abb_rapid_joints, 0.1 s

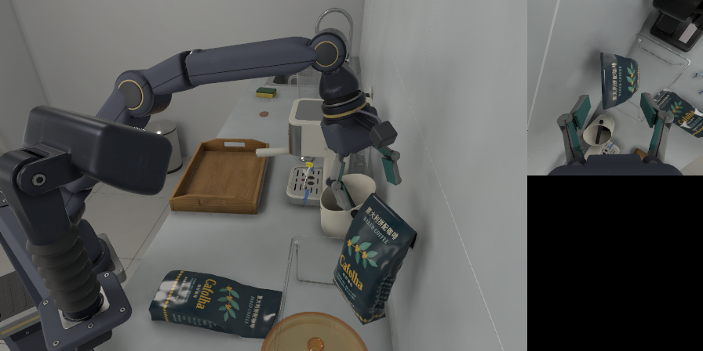R joints 31 38 -25 45 11 79 56, 529 -403 368, 17 -30 -94, -95 22 -24, 80. Camera 123 -716 717, 46 70 -54, 82 -57 -4
MoveAbsJ [30.9,38.1,-24.8,45.3,10.9,78.8,56.4], vmax, fine, tool0;
g_MoveTo 79.7;

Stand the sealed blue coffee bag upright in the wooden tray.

MoveAbsJ [30.8,38.0,-24.7,45.7,10.9,78.5,56.2], vmax, fine, tool0;
